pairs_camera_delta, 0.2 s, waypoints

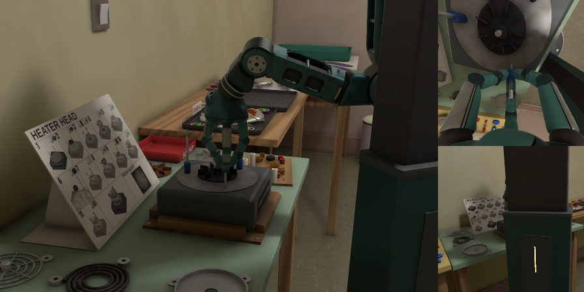R 15 33 1104, -1 96 30, 87 15 -46, 10, tips 0 -14 152, 12 7 151, -11 6 152. Base. Camera 517, 1 -95 -30

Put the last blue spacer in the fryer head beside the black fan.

position x=+0 y=+28 z=+9 rotation rx=+0.0 ry=-0.1 rz=+0.3 grip=-10 thumb thumb_x=+0 thumb_y=+9 thumb_z=-5 index index_x=-11 index_y=-7 index_z=-7 middle middle_x=+11 middle_y=-8 middle_z=-7 | base forward=+0 left=+0 turn_left=+0.0
